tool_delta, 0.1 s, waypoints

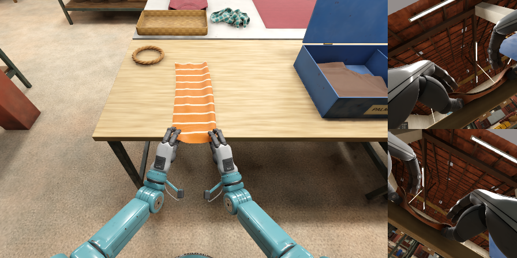R 63 544 384, -29 24 93, -1 -97 24, 21, tips 15 29 125, 21 64 126, 4 65 125. L -58 538 386, 32 24 92, -2 97 -24, 23, tips 16 -28 125, 21 -66 125, 4 -65 125. Base. Head 0 52. Camera 563, 0 79 61, 100 0 0

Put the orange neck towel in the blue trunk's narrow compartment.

R500498500500500500484t500509500i500491500m500492500 L500506500500500500486t499492500i500506500m500508500 B500500500 E500499
